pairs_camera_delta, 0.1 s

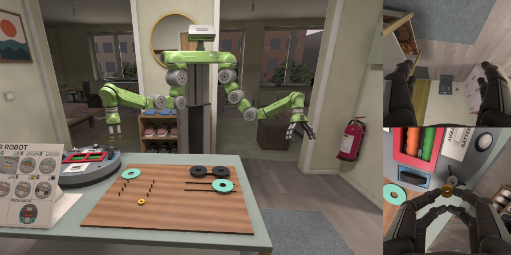R -418 62 1032, 1 95 31, -43 -27 86, 20, tips 19 -18 146, 18 18 146, -18 7 143, -18 -8 143. L 677 63 1162, 3 99 -13, 100 -2 3, 126, tips 18 74 147, 18 -74 147, -18 -74 147, -18 74 147. Base. Camera 506, -1 -95 -31

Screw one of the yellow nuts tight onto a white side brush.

R: position x=-13 y=+7 z=+11 rotation rx=-0.1 ry=-2.2 rz=-0.7 grip=-15 thumb thumb_x=+0 thumb_y=+9 thumb_z=-3 index index_x=+0 index_y=-13 index_z=-4 middle middle_x=+0 middle_y=-2 middle_z=-1 ring ring_x=+0 ring_y=+1 ring_z=-1 | L: position x=+0 y=+0 z=+0 | base forward=+0 left=+0 turn_left=+0.0
